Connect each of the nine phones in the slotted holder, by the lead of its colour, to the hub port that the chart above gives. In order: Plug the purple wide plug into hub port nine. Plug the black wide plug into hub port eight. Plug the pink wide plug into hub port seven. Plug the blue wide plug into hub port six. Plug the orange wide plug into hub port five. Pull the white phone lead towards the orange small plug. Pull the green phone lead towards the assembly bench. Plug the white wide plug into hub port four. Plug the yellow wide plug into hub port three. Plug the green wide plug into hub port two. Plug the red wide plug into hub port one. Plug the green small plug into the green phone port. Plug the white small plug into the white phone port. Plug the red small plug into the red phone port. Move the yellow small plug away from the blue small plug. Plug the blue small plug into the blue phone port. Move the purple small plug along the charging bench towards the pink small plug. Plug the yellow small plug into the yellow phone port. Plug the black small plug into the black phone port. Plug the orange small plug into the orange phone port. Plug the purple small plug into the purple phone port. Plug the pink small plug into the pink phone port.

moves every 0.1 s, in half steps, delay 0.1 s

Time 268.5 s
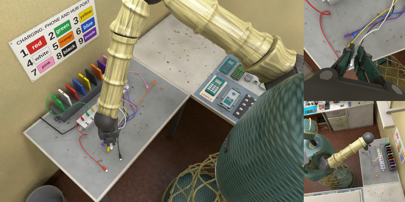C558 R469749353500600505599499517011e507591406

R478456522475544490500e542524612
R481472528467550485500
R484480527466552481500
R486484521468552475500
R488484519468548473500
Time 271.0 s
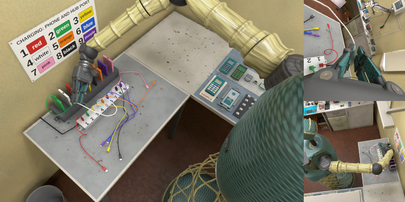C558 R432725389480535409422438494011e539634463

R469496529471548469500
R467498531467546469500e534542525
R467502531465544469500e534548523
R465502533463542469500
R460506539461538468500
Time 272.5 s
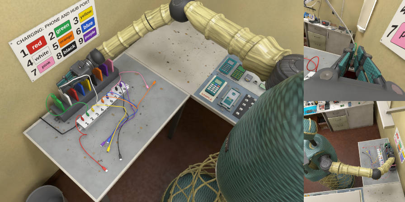C558 R411732409438509422421500562011e543654465

hold
hold
hold
hold
hold
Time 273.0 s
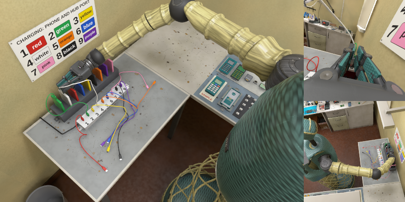C558 R411732409439509422421500562011e543654465

R502498500
hold
hold
hold
hold
R498504504498500498507
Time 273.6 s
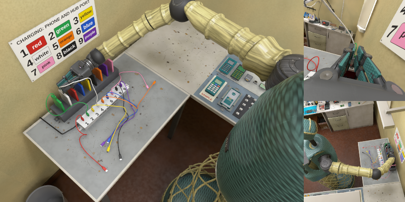C558 R412732409439509422421500562011e543654465

R497508510
R497508506
R496506498
R497506494
R497506494
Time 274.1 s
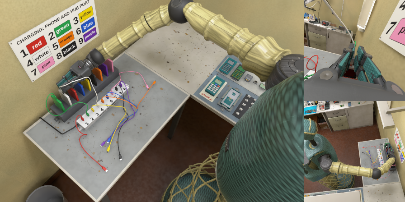C558 R411734410439509422421501562011e542656464

R496506496
R498508498
R504508504504500496500
R507506507507500495500
R507506507509500493500
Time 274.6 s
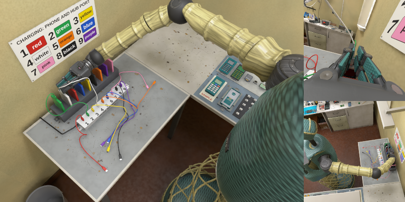C558 R411734410439511422421501562011e541655464

R506506505509500493500
R505506507
hold
R505506507
hold
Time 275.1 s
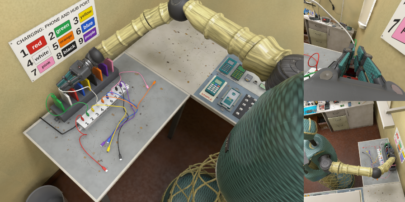C558 R411734411439515422421501562012e541652464

hold
hold
R504506502
hold
hold
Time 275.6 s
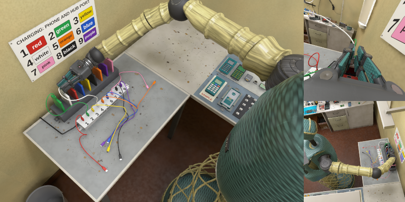C558 R411734411439515422421501562011e542652464

R502506500502500498490
hold
R500506498
hold
hold
hold
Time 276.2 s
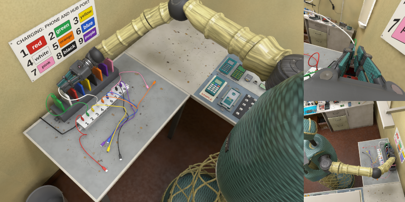C558 R411734411439516422421501562011e541652464

R502508500
R502512500
R502518500
R502524498
R502528500
R504528500
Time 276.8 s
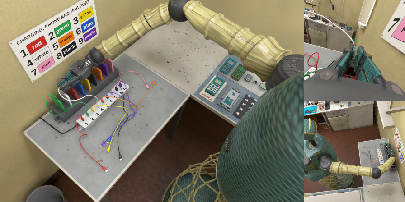C558 R411735411439515422421500562011e541654463

hold
R504512500
R502506498
R502506498
hold
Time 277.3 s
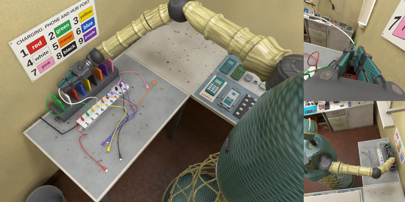C558 R411736411439515422421501562011e541653464

hold
R504506500500498498513
hold
hold
hold
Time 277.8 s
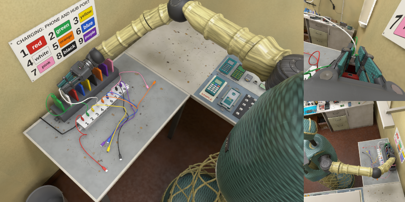C558 R411737411440516422421501561024e541653463

R504496504
R511494513
R518484522
R525466532
R525436530
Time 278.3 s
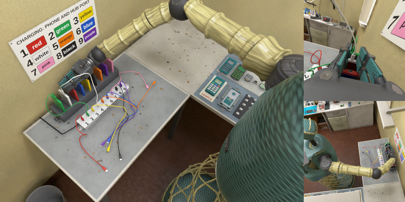C558 R414734415440516422421501561024e545650467

R522404518
R529396491498500498500
R546410458495502492500
R560438433487502483500
R565460419480504474500
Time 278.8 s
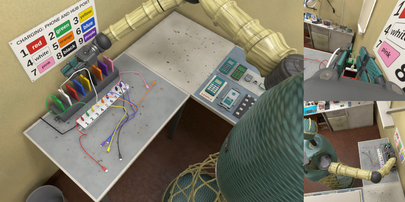C558 R424711413439516422422507562024e558632475

R562478409477506468500
R557486403475506464500
R553492404480508458500e510478503
R548496406488510453500
R542496409498512450500
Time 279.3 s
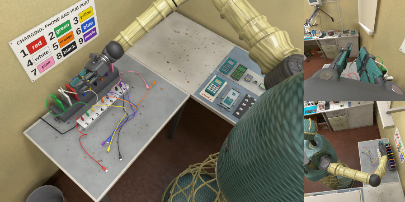C558 R440707388439522423436544563024e563625477

R536500413509514447500
R531506416515518445500
R529510420517520445500
R529518426519524445500
R524524430523526448500
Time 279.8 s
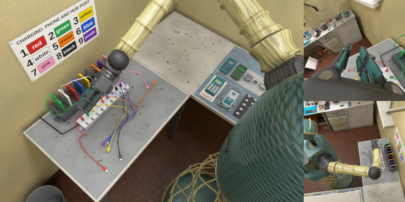C558 R449708366447557437475561575024e549599463

R524534430524528450500e408400377
R522542432524530452500e412432380
R520552435524534454500
R517562441526534458500
R515572443530534460500
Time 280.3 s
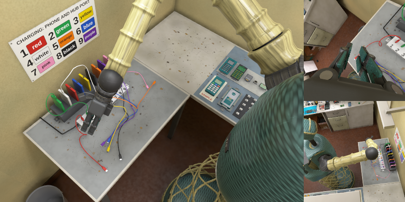C558 R455720348466588466525543587024e525584432

R513578445531532465500
R511586449531530469528
R508598455529526472500
R508606461524520480500
R507612466517514487500
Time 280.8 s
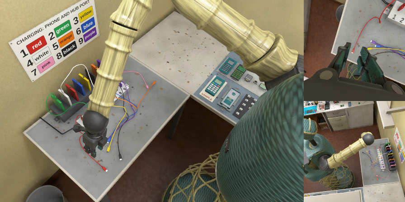C558 R458744335491600498557507582051e502596400

R504604474508506495500
R504590482504502498500
R501568492e481546466
R500544496
R500522498
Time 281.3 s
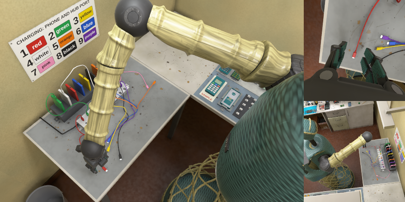C558 R459768330495600505561499579052e495612388

hold
R500500500
R500500502
hold
hold
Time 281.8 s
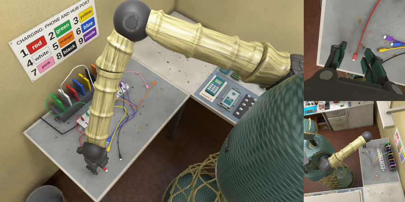C558 R459770330495600505561499579052e494613388

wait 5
R502502500500500500471
R502504502
R504510504
R506516505500502500500
R508522505500504500500
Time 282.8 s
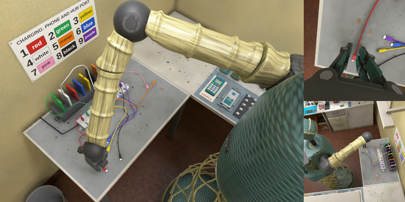C558 R460772331495600505561499579023e494614388

R506524505
R504524504500502500500
R504520504
R502514502
R500508500
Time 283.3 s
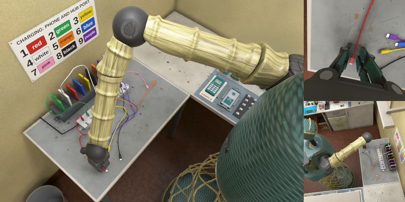C558 R461777332495600504562499578023e493618388

R500508500500500500490
R500508500500502500490
R500508500500502502490
R500506500502500502496
hold
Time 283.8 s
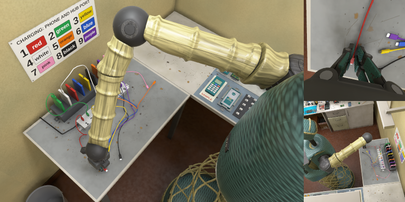C558 R461777332495600504563500578011e493618388

hold
hold
hold
R502498502500500500494
R505484507500500500494
R507458517500500502494
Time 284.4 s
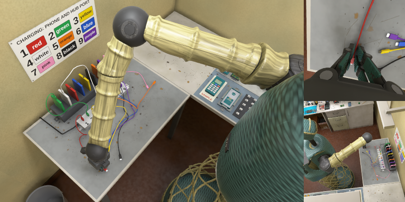C558 R461777332496600504563499578011e494617389

R510436527500498502500
R508420543498492504500
R503412556493486505500
R497412562487478509500
R492416566483472515500
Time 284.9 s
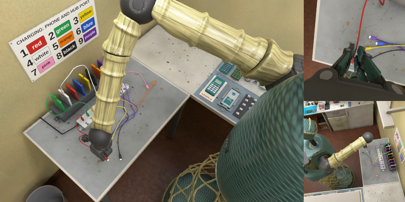C558 R463757343491600500556505583011e503598404

R488424567480466520500
R486430569478462524500
R484440569477462528500e577472609
R482446571479462532500e577482601
R482456573481464534500e576496597
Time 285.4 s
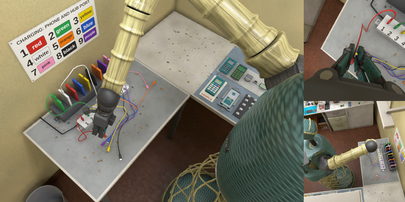C558 R459738361473593475522531592011e524588434

R480460572481464536500e571500585
R475468574483464539500
R473474574484466541500
R470480572486468543500
R468486571486470547500
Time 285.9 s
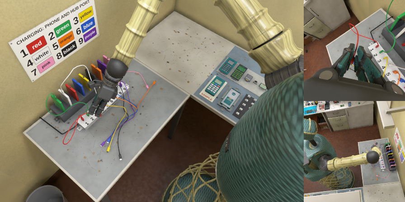C558 R453729381455573449477545586011e541592454

R466490571488472549500
R464492569488476549500
R458494563487478551500
R453496560489480553500
R447496558491482555500
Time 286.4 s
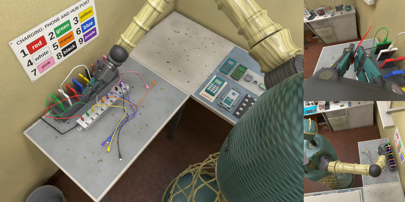C558 R443726399443542430438534571011e552615470

R441498557493486556500
R431502556496490550500
R423506551498494542500
R424516537502498528500
R438526525503500514500
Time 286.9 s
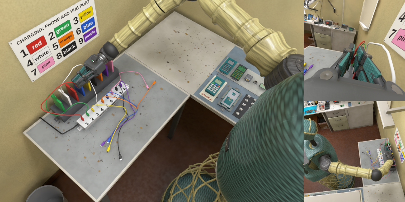C558 R425727415439513422421503561011e546638469

R461528511
R482524498
R494514495
hold
hold
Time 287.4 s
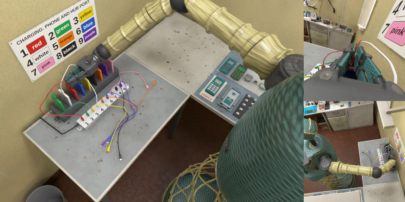C558 R418733418439512422421500562011e542643465

hold
R498498498
hold
hold
R502500500
R500502504500500500507
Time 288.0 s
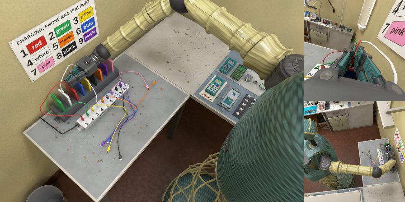C558 R418733418439512422421500562011e542643465

R495506510
R493508507
R496508502
R498506498
R498504496
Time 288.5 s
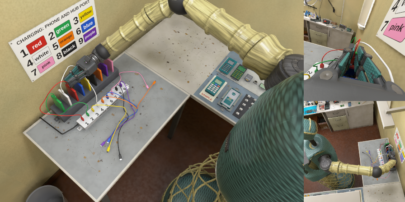C558 R417734419439512422421500562011e541645464

R496506496
R494508495
R498508498502500498500
R504506502504500496500
R507506507507500495500
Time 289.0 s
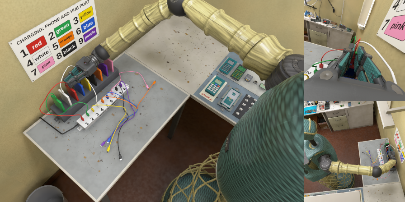C558 R417735419439512422421500562011e540645464

R505506507509500493500
hold
R505506507504500496500
hold
R505506507
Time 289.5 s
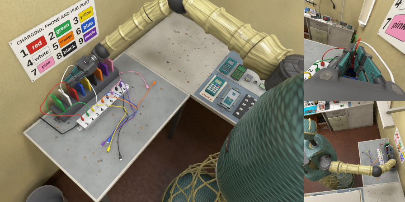C558 R417735419439517422421500561011e540643464

R505506507
hold
hold
R504506504
hold
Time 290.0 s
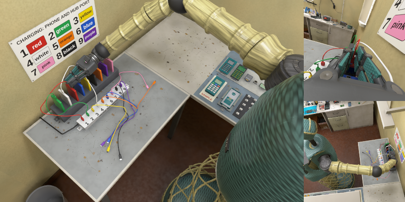C558 R417735420439517422421500561011e540643464

hold
R502506502504500498490
R500506498
hold
R500508500500500498500
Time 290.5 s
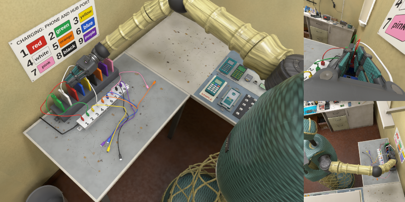C558 R417735420439518422421500561011e540642464

R500512500
R500518500
R500524500
R500526500
R500524500
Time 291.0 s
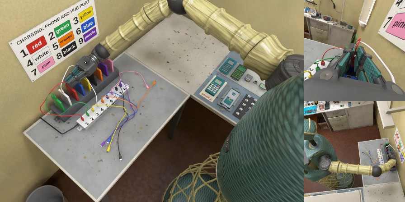C558 R417736419440516422421500561011e539644463

hold
R500514500
R500508500
hold
hold
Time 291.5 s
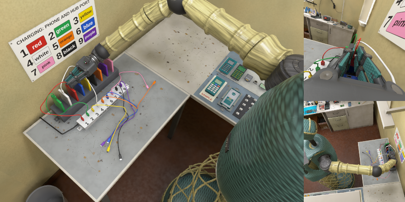C558 R417736419440517422421501561011e539644463

R502506502502500498513
hold
hold
hold
R504496502
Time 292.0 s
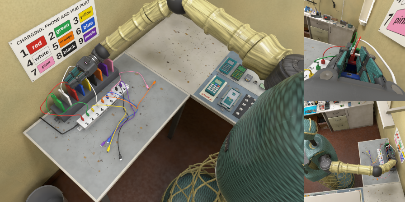C558 R417737420440518422421501561024e539643463

R511496511
R518484522
R525466532
R525436532
R522406520
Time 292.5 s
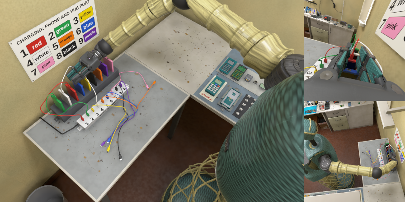C558 R422730426440518422421501562024e546637468

R522402498510496505500
R533426473523486514500
R540462459532476521500
R536486457540470526500
R530502458542464528500
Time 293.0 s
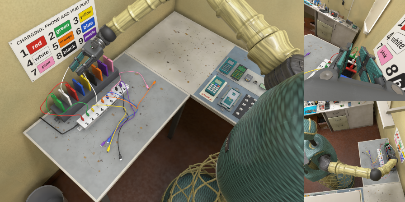C558 R431713420448528419415476547024e553619471

R526508458542460528500
R524510458542458528500
R524510458540456528500
R524510460538454527500
R524514458536452527500
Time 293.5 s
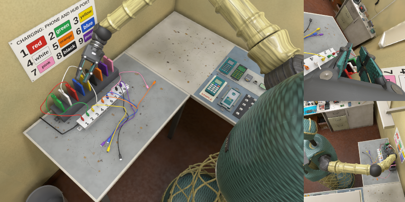C558 R438716409470548418417444497024e546610465

R526514460532452527500
R528514460530452527500
R528514458528452527500
R526514458528452527500
R528518458528452529500
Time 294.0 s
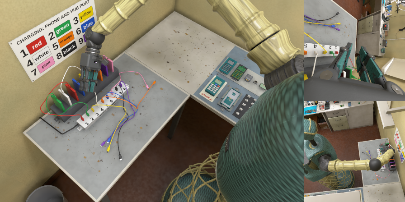C558 R445720398492566425446434448024e539603457

R528520460526452528500
R528520460526450528500
R526520460526450528500
R526522460526452526500
R526522460528452527500
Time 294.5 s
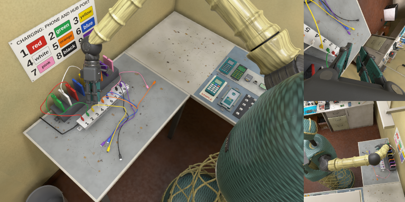C558 R452726388503581442496442419024e533595448

R523522462528450527500
R521524462528450525500
R519524464528450521500
R519526464528448519500
R519526466530448519500
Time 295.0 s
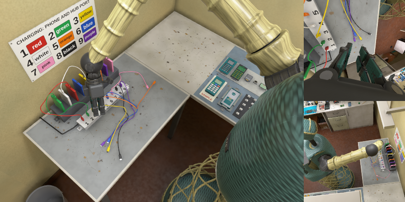C558 R458733378506594467547468418024e523584430

R515526465531448517500
R515530465529446513500
R515534463527444510500
R515542461527444508528
R518550457526444506500
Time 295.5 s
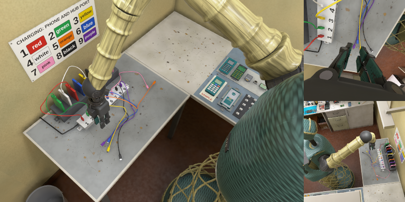C558 R462742369503600495585495448024e510578397

R518564453520450502500
R520582456514462499500
R517590463506476501500
R514584475502488500500
R509564485e477554468
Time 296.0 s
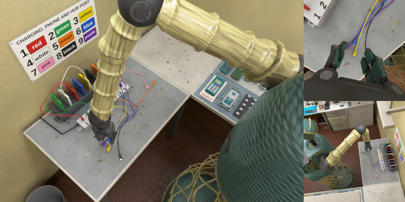C558 R467763358503600507597499477052e498591372

R505542492e485536483
R502522498e493518491
Re497510494
hold
hold
